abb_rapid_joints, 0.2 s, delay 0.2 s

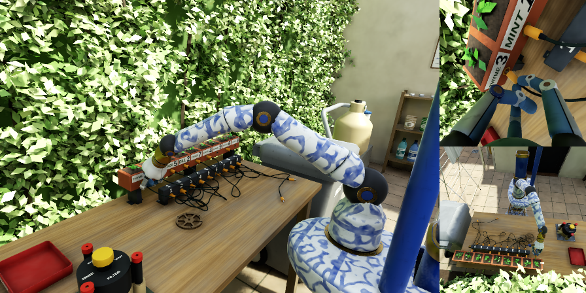R joints -18 55 7 65 135 -30 59, 773 209 113, 64 -4 -76, -76 7 -64, 25, tips 0 29 102, 8 14 145, -9 14 145. Torso joints 484. Base. Camera -41 803 602, 58 -75 -32, -78 -62 4
MoveAbsJ [-18.0,54.8,7.0,64.6,135.3,-30.4,58.5], vmax, fine, tool0;
g_MoveTo 25.1;
Set_thumb [0.0,28.9,102.0];
Set_index [7.6,14.0,144.8];
Set_middle [-9.1,14.1,144.8];
Set_torso [484.4];
Set_base [0.0,0.0,0.0];

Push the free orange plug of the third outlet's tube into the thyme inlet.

MoveAbsJ [-17.5,56.1,7.2,62.1,135.2,-30.5,57.8], vmax, fine, tool0;
g_MoveTo 10.6;
Set_thumb [0.0,28.8,102.1];
Set_index [-8.8,0.2,134.1];
Set_middle [5.8,1.5,135.3];
Set_base [0.2,0.0,0.0];
